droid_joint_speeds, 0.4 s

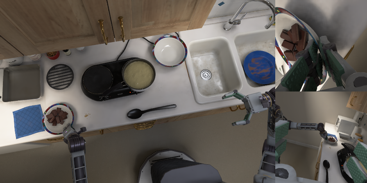R joints 32 42 4 117 -49 81 -33, 437 -182 435, -7 100 -7, 100 7 -4, 112. L joints -12 52 20 109 -149 75 -49, 538 630 45, 50 38 -78, -62 -47 -63, 7. Torso joints 383. Camera 345 238 1368, 25 -5 -97, -17 -98 0

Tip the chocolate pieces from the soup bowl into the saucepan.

[-0.01, 0.00, 0.01, 0.00, 0.00, 0.00, 0.00, 0.00, 0.06, 0.11, 0.11, 0.09, 0.14, 0.19, -0.01, 1.00, 0.000]
